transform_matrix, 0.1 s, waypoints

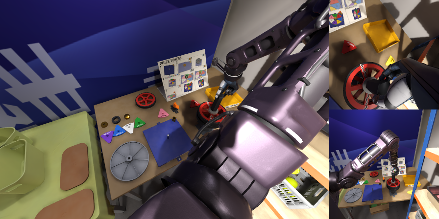R 192 -558 287, 8 42 -90, -21 -88 -43, 30, tips 13 18 104, 20 59 105, 5 62 105, -8 34 49, -18 33 44. Base. Head -48 50. Camera 101 -61 699, 43 -48 -77, -74 -67 0
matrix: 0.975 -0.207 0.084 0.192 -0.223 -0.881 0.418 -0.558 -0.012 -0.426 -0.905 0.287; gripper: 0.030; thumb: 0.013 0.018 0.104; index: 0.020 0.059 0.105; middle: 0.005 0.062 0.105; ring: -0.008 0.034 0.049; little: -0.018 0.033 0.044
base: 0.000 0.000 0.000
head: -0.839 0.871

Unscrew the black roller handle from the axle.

matrix: 0.956 0.264 -0.131 0.194 0.295 -0.867 0.403 -0.558 -0.007 -0.424 -0.906 0.287; gripper: 0.015; thumb: 0.012 0.034 0.100; index: 0.019 0.052 0.103; middle: 0.005 0.052 0.102; ring: -0.008 0.034 0.048; little: -0.017 0.034 0.043
